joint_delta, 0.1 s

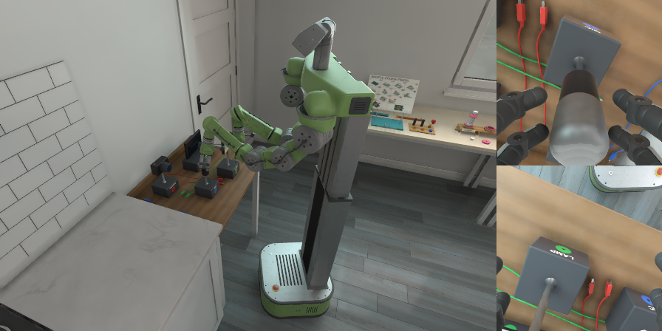R joints 21 -42 68 90 111 159 0, 348 -300 187, 0 0 -100, 0 100 0, 126, tips 18 -74 147, 18 74 147, -18 74 147, -18 -74 147. L joints -42 36 13 62 127 127 82, 537 -174 203, 21 -1 -98, 6 100 0, 56, tips 18 36 147, 18 -36 146, -18 -36 146, -18 35 146. Torso joints 809. Base. Camera 360 1070 1111, -4 -80 -60, -100 5 0

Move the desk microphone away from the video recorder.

L501501495498507488507501t500500500i500500500m500500500r500500500
